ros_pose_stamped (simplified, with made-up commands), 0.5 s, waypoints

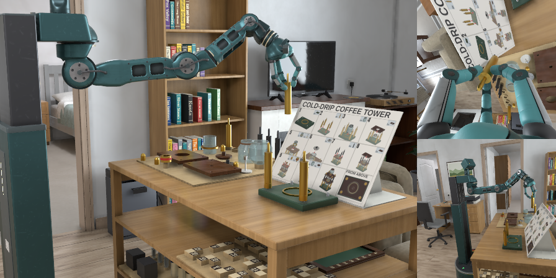R 718 -271 1143, 24 -18 -96, -56 78 -28, 18, tips 0 -17 151, 15 9 152, -15 9 151. Base. Camera -473 -1608 1273, 53 83 -18, 84 -54 -1
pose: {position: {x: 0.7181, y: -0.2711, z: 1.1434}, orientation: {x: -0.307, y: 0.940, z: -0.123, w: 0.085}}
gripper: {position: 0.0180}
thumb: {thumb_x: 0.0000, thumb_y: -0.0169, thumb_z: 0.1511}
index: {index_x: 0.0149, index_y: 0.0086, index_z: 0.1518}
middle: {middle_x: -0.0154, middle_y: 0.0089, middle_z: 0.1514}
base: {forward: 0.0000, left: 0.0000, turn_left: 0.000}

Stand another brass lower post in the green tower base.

pose: {position: {x: 0.6320, y: -0.3963, z: 1.0319}, orientation: {x: -0.162, y: 0.977, z: -0.128, w: 0.057}}
gripper: {position: 0.0035}
thumb: {thumb_x: 0.0000, thumb_y: 0.0027, thumb_z: 0.1404}
index: {index_x: -0.0129, index_y: -0.0073, index_z: 0.1329}
middle: {middle_x: 0.0114, middle_y: -0.0060, middle_z: 0.1326}
